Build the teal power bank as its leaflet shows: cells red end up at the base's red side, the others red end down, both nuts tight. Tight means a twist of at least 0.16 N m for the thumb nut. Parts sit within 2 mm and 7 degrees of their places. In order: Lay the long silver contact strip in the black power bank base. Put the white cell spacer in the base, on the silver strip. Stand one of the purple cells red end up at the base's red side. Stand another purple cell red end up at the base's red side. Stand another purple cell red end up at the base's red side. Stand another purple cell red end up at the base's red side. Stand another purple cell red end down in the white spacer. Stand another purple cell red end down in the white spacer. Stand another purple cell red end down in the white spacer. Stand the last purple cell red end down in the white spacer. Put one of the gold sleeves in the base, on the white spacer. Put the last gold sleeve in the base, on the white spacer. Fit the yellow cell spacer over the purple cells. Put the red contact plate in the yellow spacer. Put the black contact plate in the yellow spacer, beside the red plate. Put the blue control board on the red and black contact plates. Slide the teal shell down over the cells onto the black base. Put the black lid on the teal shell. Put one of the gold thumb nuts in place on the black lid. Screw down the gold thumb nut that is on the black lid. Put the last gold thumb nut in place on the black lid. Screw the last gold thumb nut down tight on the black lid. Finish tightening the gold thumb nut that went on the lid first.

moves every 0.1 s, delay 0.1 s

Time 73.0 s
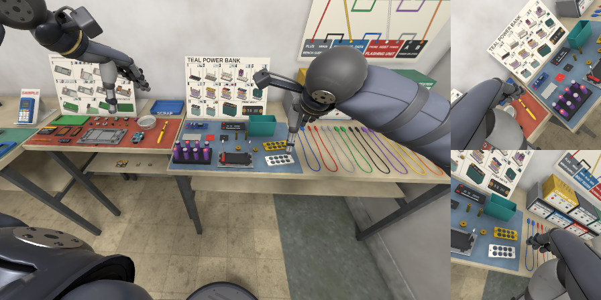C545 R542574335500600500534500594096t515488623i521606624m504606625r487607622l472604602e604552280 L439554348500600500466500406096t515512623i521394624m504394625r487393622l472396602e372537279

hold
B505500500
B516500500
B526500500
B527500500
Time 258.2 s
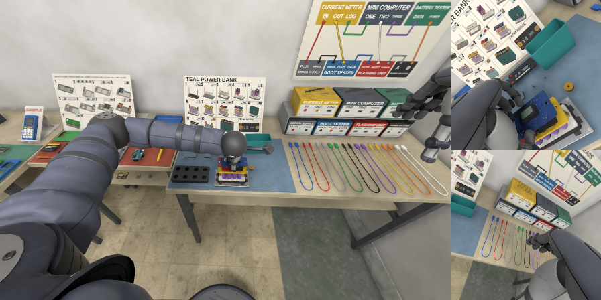C545 R578546305500600500534500594096t515488623i521606624m504606625r487607622l472604602e630532238 L507627356495600500495500400025t517480606i516426608m506455563r490458556l478458551e427568331

Li501504499m500501503r500500502l501501502
hold
L500500500
hold
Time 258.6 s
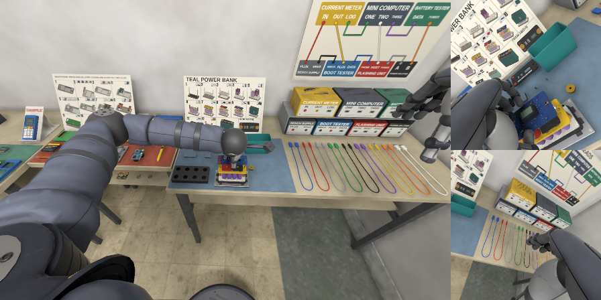C545 R578546305500600500534500594096t515488623i521606624m504606625r487607622l472604602e630532239 L507626356495600500495500400024t516480606i517425608m506456566r490458558l479459553e428567331

hold
L500503500501499501500t500497499r500501501l500500501
L500506500501499502500
L501508500501499502500
L500506500
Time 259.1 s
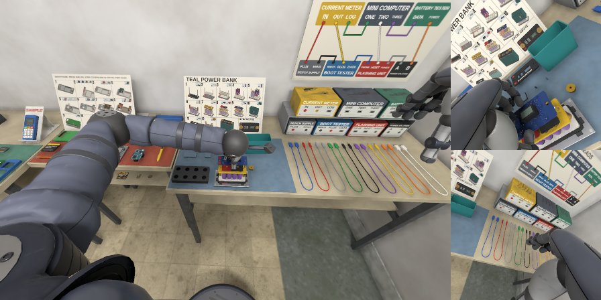C545 R578546305500600500534500594096t515488623i521606624m504606625r487607622l472604602e630532239 L507627356494600501496500400024t516480606i517426608m506456567r490459559l478459554e429568331

L500505500
L500504500
hold
L500501500
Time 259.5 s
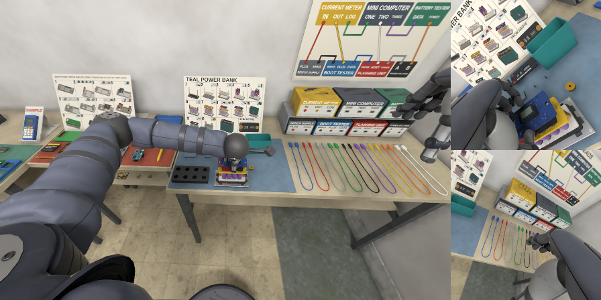C545 R578546305500600500534500594096t515488623i521606624m504606625r487607622l472604602e630532239 L507629356493600501497501400024t516480606i517426608m506456567r490459560l478459554e429569331

hold
hold
L500505500
L500510500
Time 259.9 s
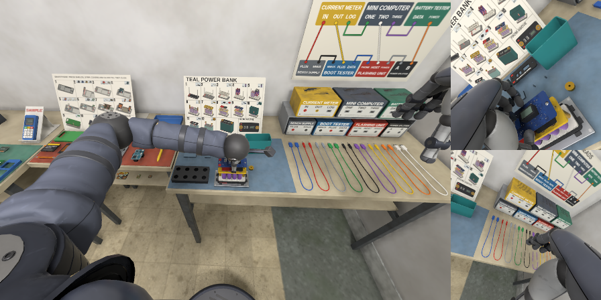C545 R578546305500600500534500594096t515488623i521606624m504606625r487607622l472604602e630532239 L507630356493600501497501400024t516480606i517426608m506456567r490459560l478459554e429569331

L500512500
L500510500
L500508500
L500507500
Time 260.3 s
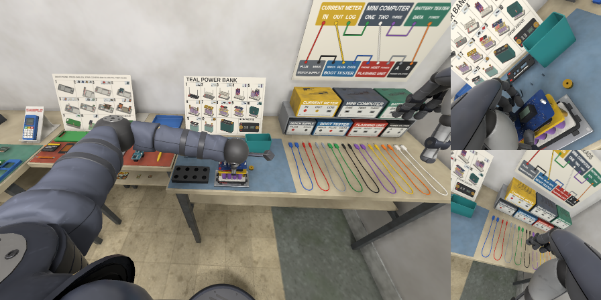C545 R578546305500600500534500594096t515488623i521606624m504606625r487607622l472604602e630532239 L507633357493600502497502400025t516480606i517425607m506456567r490459560l478459554e430571331

hold
hold
hold
hold
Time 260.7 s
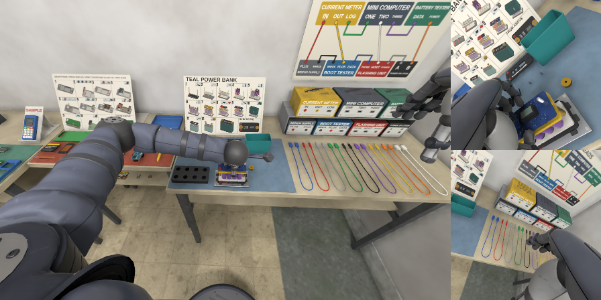C545 R578546305500600500534500594096t515488623i521606624m504606625r487607622l472604602e630532238 L507635356493600501497501400025t516480606i517425608m506456567r490459560l478459554e430572331

hold
Lt500497499i500503499
Lt500499500i500501500
Lt500501500i500499500
Lt499502500i500498500
Lt499503501i500497500
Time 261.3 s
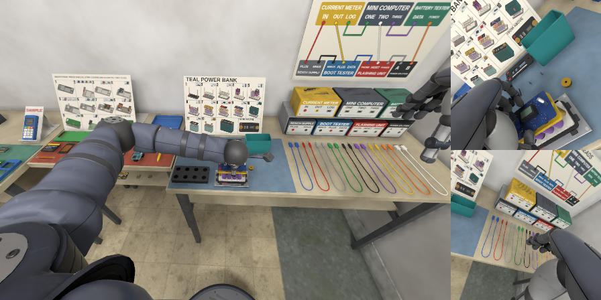C545 R578546305500600500534500594096t515488623i521606624m504606625r487607622l472604602e630532239 L507635356493600501497501400025t516481606i517425608m506456567r490459560l478459554e430572331

hold
Lt501501500m500500503r500500502l500500502
Lt501501500i499499500m500501505r500502503
Lm500500506r500502503
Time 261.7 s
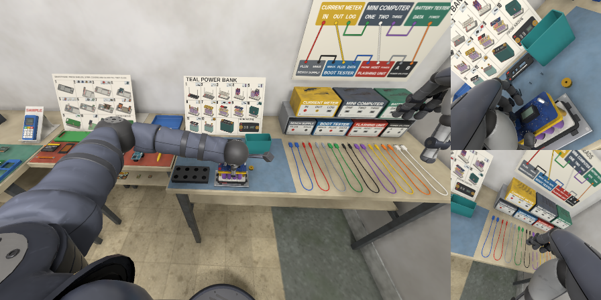C545 R578546305500600500534500594096t515488623i521606624m504606625r487607622l472604602e630532239 L507635356493600501497501400029t515483607i517422608m506456567r490459560l478459554e430572331

Lr500501503l500500502
Lm500500503
Lr500500502
Lr500500502l500500501
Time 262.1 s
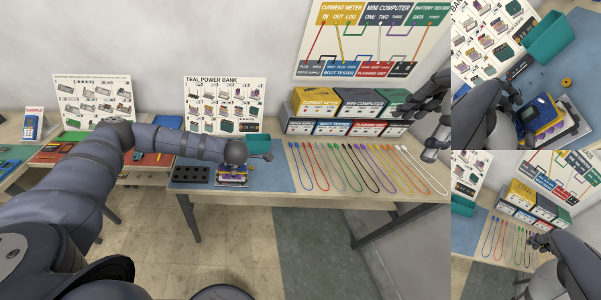C545 R578546305500600500534500594096t515488623i521606624m504606625r487607622l472604602e630532239 L507635356493600501497501400030t516484607i516422608m506456574r490460564l478459557e430572331

L500499500
L500490500r500499501
L501480502t499504504i499496505l501502502
L507472511t499508511i499490514e504484504
L514470521t499509513i499491513l501501501e512481506
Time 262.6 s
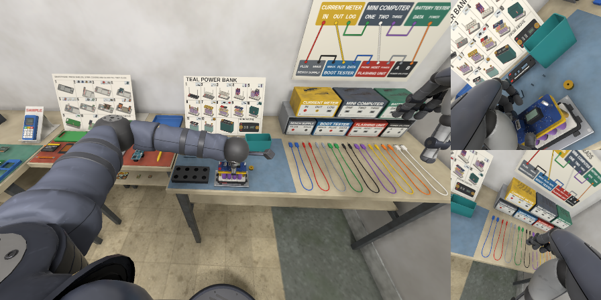C545 R578546305500600500534500594096t515488623i521606624m504606625r487607622l472604602e630532238 L507631357493600501497501400031t516485608i516421609m506457574r490460566l478460558e430570331

L523477532499499499500i500495508e521487506
L528488541499498498500e528495505
L530498545500498497500e533499504
L531504546
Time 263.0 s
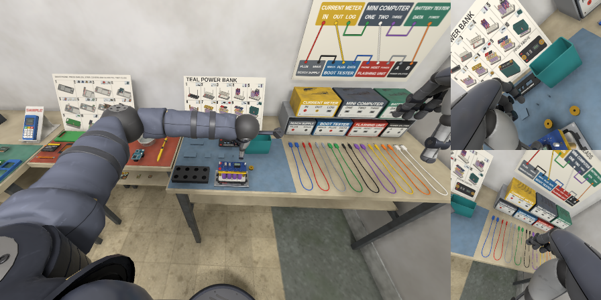C545 R578546305500600500534500594096t515488623i521606624m504606625r487607622l472604602e630532239 L516622370494600500498500400045t515494621i515412622m506457574r490460566l479461559e438565334

L530507546500499497500t500501500
L530508545500498497500
L528509542501498497500
L526509538
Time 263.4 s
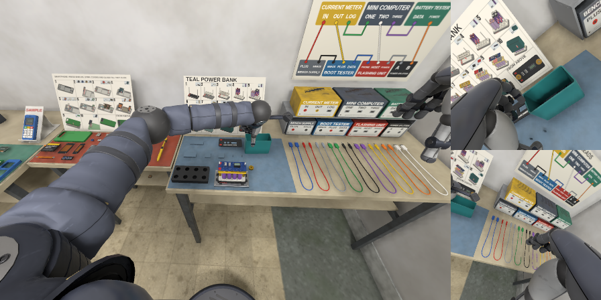C545 R578546305500600500534500594096t515488623i521606624m504606625r487607622l472604602e630532239 L529624389498600499501499400045t515494621i515412622m506457574r490460566l479461559e455567334

L519506528
L512504517501499499500
L505503508
hold
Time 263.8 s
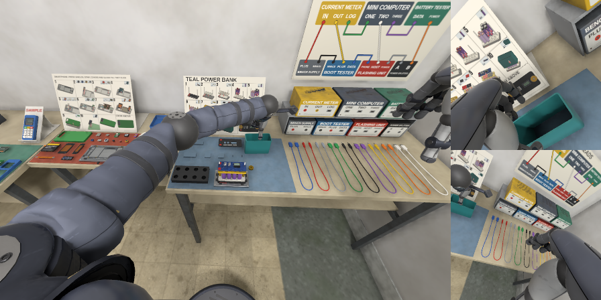C545 R578546305500600500534500594096t515488623i521606624m504606625r487607622l472604602e629532239 L537626401499600499502499400045t515494621i515412622m506457574r490460566l479461559e472568330

hold
hold
hold
Lt500502501i501497501m500500504
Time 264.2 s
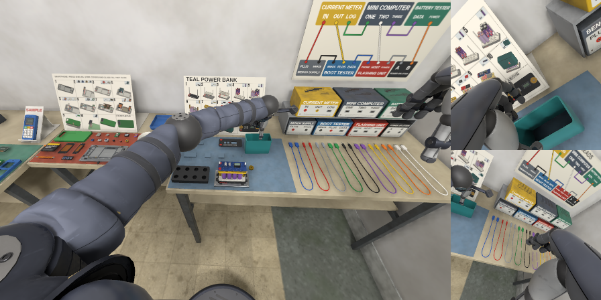C545 R578546305500600500534500594096t515488623i521606624m504606625r487607622l472604602e630532239 L538627402500600500502500400045t515494621i515412622m506457574r490460566l479461559e473569330

Lt500506503i504492503m499495522
Lt501513503i505488503m499473543
Lt503514501i506490501m500448545
Lt501511499i506491499m501444528
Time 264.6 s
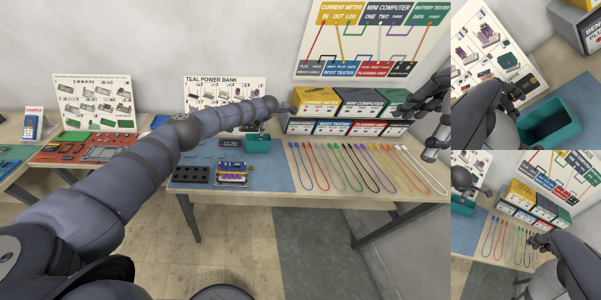C545 R578546305500600500534500594096t515488623i521606624m504606625r487607622l472604602e630532239 L538627402500600500502500400058t515501624i518403625m505452597r490460566l479461559e473569330

Lt499506499m501465508
Lm501482500
Lt499501500
hold
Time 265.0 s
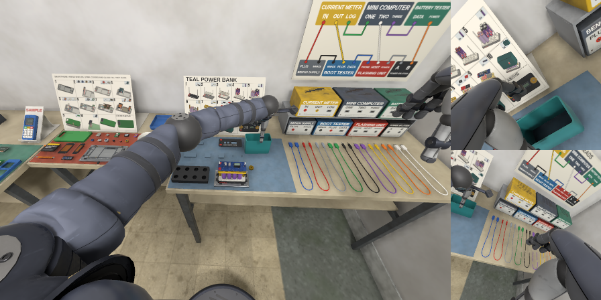C545 R578546305500600500534500594096t515488623i521606624m504606625r487607622l472604602e630532239 L538627402500600500502500400096t515512623i524394624m506398625r490460566l479461559e473569330

hold
L500505500t500495501i500509501m500505500
L500511500t500489501i500516501m500512500
L500516500t500489501i500515501m500512500
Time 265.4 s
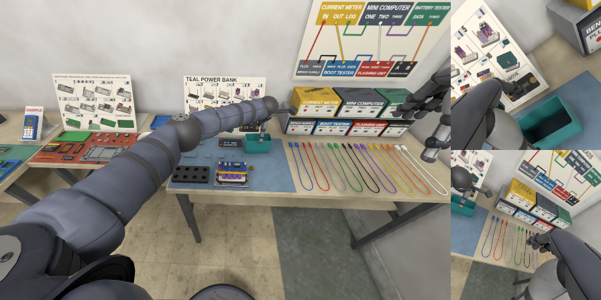C545 R578546305500600500534500594096t515488623i521606624m504606625r487607622l472604602e630532239 L538628402500600500502500400096t515509624i524400625m506396625r490460566l479461559e473569330

L499517500t500488500i500506500m500512500
L499514500t500495500i500503500m500505500
L499512499t500495500m500505500e501502499
L500509500t500495500i500504500
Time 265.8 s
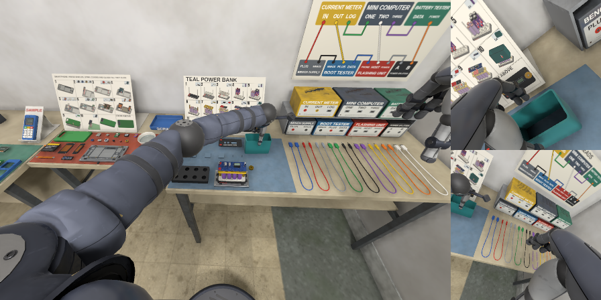C545 R578546305500600500534500594096t515488623i521606624m504606625r487607622l472604602e630532239 L538635402500600500502500400072t515497624i524411625m506409625r490460566l479461559e474572328

L500506500t500498500i500501500
L500504499
hold
L500500500
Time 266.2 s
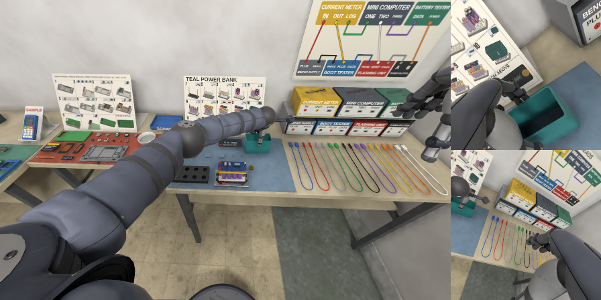C545 R578546305500600500534500594096t515488623i521606624m504606625r487607622l472604602e630532239 L537637402500600500502500400068t515494624i524412625m506411625r490460566l479461559e475573328

Lt500496500i500505500m500504500
Lt500488500i500512500m500512500
Lt500488500m500512500
Lt500495500i500502500m500502500
Lt501489499i499503500m500501499r500500498l500500498
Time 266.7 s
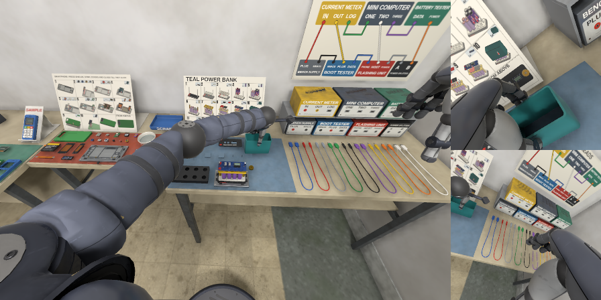C545 R578546305500600500534500594096t515488623i521606624m504606625r487607622l472604602e630532239 L538637402500600500502500400054t515489624i524420625m506420626r490460566l479461559e475573328

Lt501481497i499506499m500505498r500500497
Lt501481497i499509499m500507498l501500497
Lt501480497i499513498m500511498r500500497
Lr500500497l501499498
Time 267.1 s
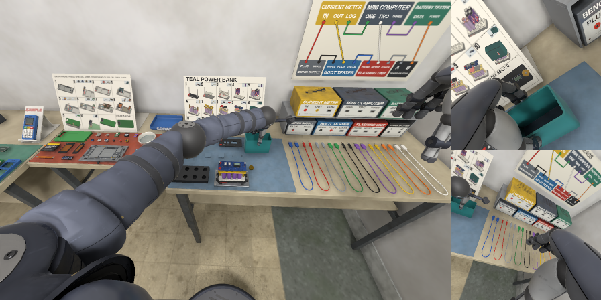C545 R578546305500600500534500594096t515488623i521606624m504606625r487607622l472604602e630532239 L538637402500600500502500400052t515486624i524419625m507419625r490460562l479461556e475573328

Ll501500498
Lt502480497r500500497l500500498
L500498500
L500490500i499512499m499510498r500499497l500500498
L499479500
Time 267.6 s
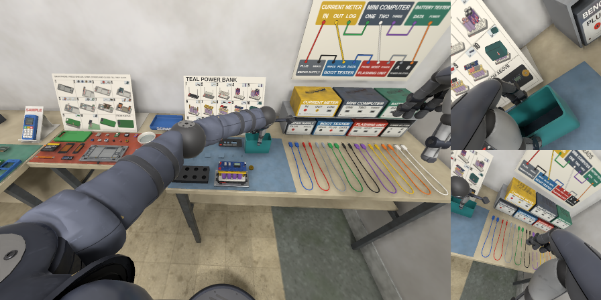C545 R578546305500600500534500594096t515488623i521606624m504606625r487607622l472604602e630532239 L538636402500600500502500400052t515486624i524420625m507419625r490460559l479460554e475572328

L497464497
L494454493r500499498l500499498
L489451485500501500500
L483456476500501500500e462476511
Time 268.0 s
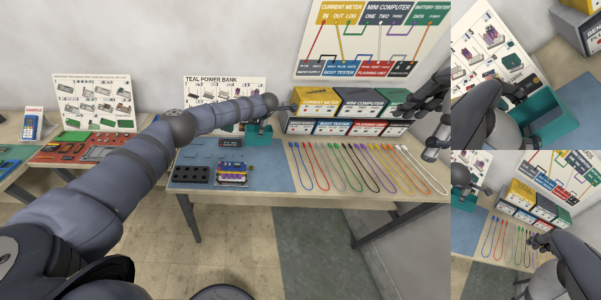C545 R578546305500600500534500594096t515488623i521606624m504606625r487607622l472604602e630532239 L535618399500600500502500400052t515486624i524420625m506419625r490459557l478459551e466564332

L477465468500501500500r499498499l500499499
L472475462
L469486458499502500500
L468492456
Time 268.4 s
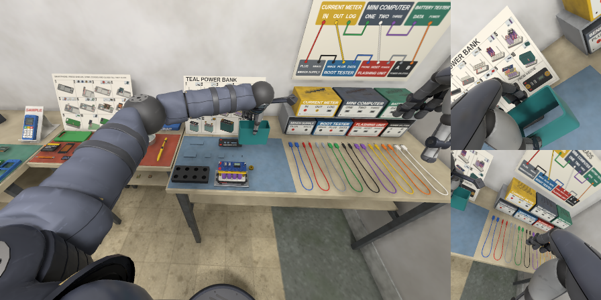C545 R578546305500600500534500594096t515488623i521606624m504606625r487607622l472604602e630532239 L526607386500600501500501400052t515486624i524420625m506420625r490457556l478459551e451559335

L468497455499502501500e460496497
L469498456
L470499458
L473500463498501500500
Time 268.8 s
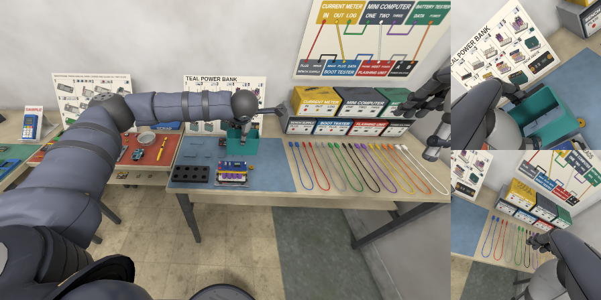C545 R578545305500600500534500594096t515488623i521606624m504606625r487607622l472604602e630531239 L513605367500600501498501400052t515486624i524420625m506420625r490457556l478459551e433557333

L480501473
L488501483
L495501492
L499501497
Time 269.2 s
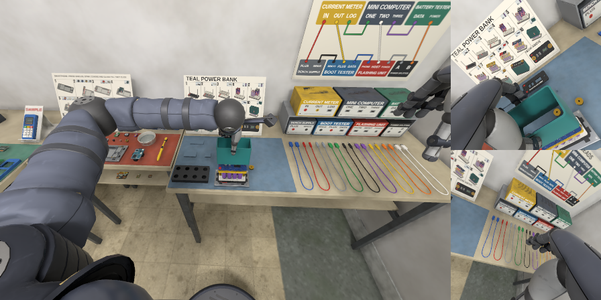C545 R578545305500600500534500594096t515488623i521606624m504606625r487607622l472604602e630531239 L506605357500600500497500400052t515486624i524420625m506420625r490457556l478459551e424558331

hold
hold
L499504499500501500500
L499510499
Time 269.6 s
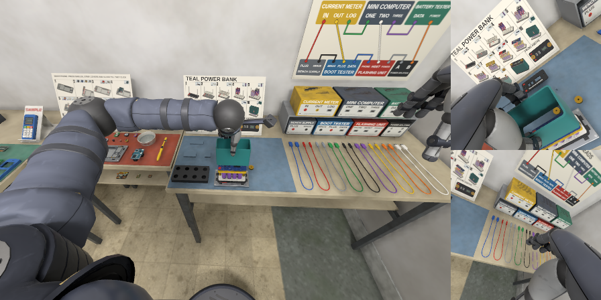C545 R578545305500600500534500594096t515488623i521606624m504606625r487607622l472604602e630531239 L506606357500600500497500400052t515486624i524420625m506420625r490457556l478459551e423558331

L500518499501501500500e499507499
L500524500e500508499
L500529499e500510499
L500530500
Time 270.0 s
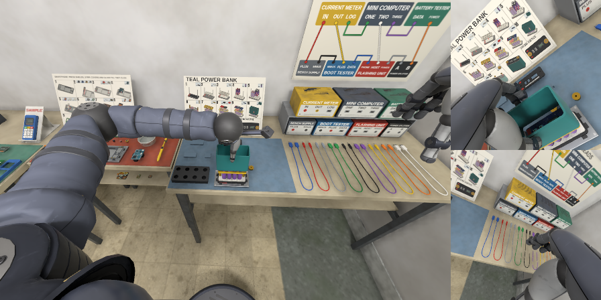C545 R578546305500600500534500594096t515488623i521606624m504606625r487607622l472604602e630532239 L506615356500600501496501400052t515486624i524420625m506420625r490457556l478459551e423562331

L500529500
L499527500
L500521499
L500515500
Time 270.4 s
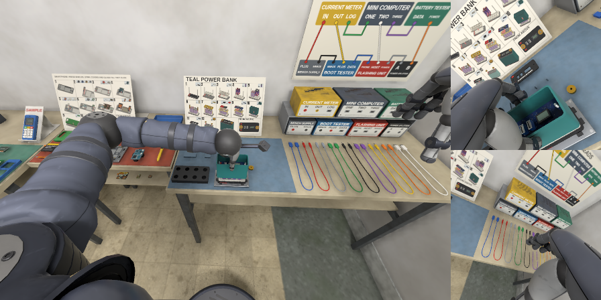C545 R578546305500600500534500594096t515488623i521606624m504606625r487607622l472604602e630532238 L505627356500600501496501400052t515486624i524420625m506420625r490457556l478459551e424568330

L500511500
L500508500t500480497
L500504499
hold
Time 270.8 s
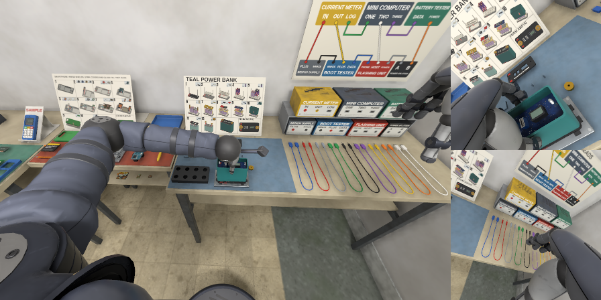C545 R578546305500600500534500594096t515488623i521606624m504606625r487607622l472604602e630532239 L506631356500600501496501400052t515486624i524420625m506420625r490457556l478459551e424571329

hold
L500501500500499500500
L500503500
L500504499500499500500
L500504499
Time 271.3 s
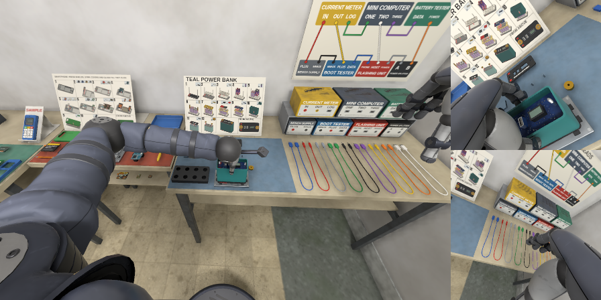C545 R578546305500600500534500594096t515488623i521606624m504606625r487607622l472604602e630532239 L506632356500600501497501400052t514486624i524420625m506420625r490457556l478459551e424571329

L500502500
hold
Lt502479497
hold
L500500500t502484498i499509499m500507499
Lt500495500i500503500m500502500
Lt500501500i500499500m500499500
